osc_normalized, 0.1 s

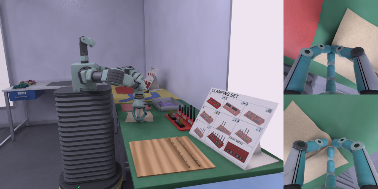R 389 -355 15, -6 -11 -99, -96 -26 8, 10, tips 0 -16 144, 10 5 143, -10 6 143. L 431 -131 45, 2 12 -99, 81 -58 -6, 2, tips 0 10 144, 7 -3 143, -8 -4 144. Base. Camera 175 -1733 486, 17 96 -20, 98 -18 -3

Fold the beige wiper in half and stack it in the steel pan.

[0.000, 0.000, 0.000, 0.000, 0.000, 0.000, 0.77, 0.000, 0.000, 0.000, 0.009, 0.003, -0.002, 0.000, 0.000, 0.000, 0.000, 0.000, 0.000, 0.000, 0.000, 0.000, 1.00, 0.000, 0.000, 0.000, 0.000, 0.000, 0.000, 0.000, 0.000, 0.000, 0.000, 0.000, 0.000]
